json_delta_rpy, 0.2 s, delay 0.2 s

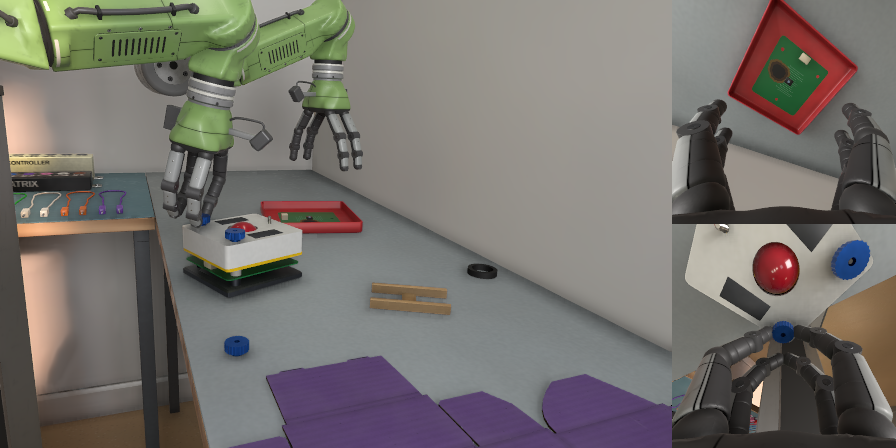R 274 89 92, -21 -3 -98, 13 -99 0, 19, tips 18 -18 146, 18 17 146, -18 4 146, -18 -7 146. L 367 453 127, 0 0 -100, -85 53 0, 126, tips 18 73 147, 18 -73 147, -18 -73 147, -18 73 147. Base. Camera 632 -545 270, -22 94 -26, 97 24 4

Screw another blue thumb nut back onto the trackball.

{"right": {"position": {"x": 4.2, "y": 5.7, "z": 0.1}, "rotation": {"roll": 0.0, "pitch": -0.1, "yaw": -25.1}, "grip": 0.03}}
